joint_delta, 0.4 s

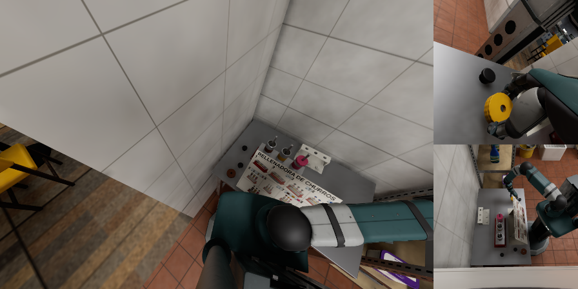R joints 73 72 79 66 170, 173 -410 47, 9 4 -99, -41 91 0, 53, tips 15 13 124, 24 81 125, 6 80 125. Torso joints 755. Base. Camera 5 189 931, 49 12 -86, 24 -97 0

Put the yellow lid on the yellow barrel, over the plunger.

R500368581552500485t501515498i499491499m500492498
